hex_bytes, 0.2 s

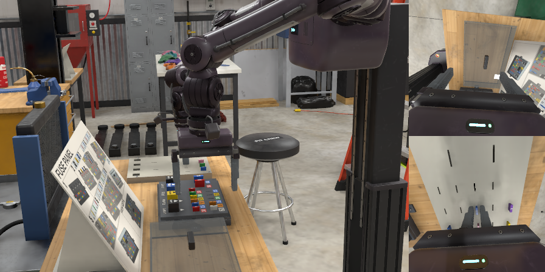R -80 550 1713, 0 100 0, -10 0 100, 14. L -8 402 1063, 0 100 0, -99 0 -10, 110. Base. Camera 565, -1 26 96, 100 3 0

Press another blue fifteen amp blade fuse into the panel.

800800800800800800FFA800800800800800800000800800800
